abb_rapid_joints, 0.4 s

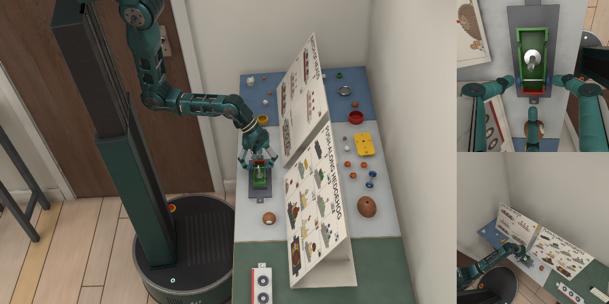R joints 22 -12 106 -12 -54 -160, 352 -132 43, 3 -1 -100, -78 62 -3, 73, tips 0 -44 152, 39 23 152, -38 22 152. Torso joints 814. Base. Camera 297 -1343 1417, -3 68 -73, 99 -10 -12
MoveAbsJ [22.4,-12.0,106.3,-12.4,-54.2,-159.9], vmax, fine, tool0;
g_MoveTo 72.7;
Set_thumb [0.0,-44.5,152.3];
Set_index [39.1,22.6,152.5];
Set_middle [-38.4,22.1,152.3];
Set_torso [813.6];
Set_base [0.0,0.0,0.0];

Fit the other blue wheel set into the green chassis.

MoveAbsJ [22.9,-9.9,114.8,-11.6,-62.2,-161.9], vmax, fine, tool0;
g_MoveTo 72.4;
Set_thumb [0.0,-44.3,152.3];
Set_index [39.0,22.0,152.4];
Set_middle [-37.7,22.0,151.5];
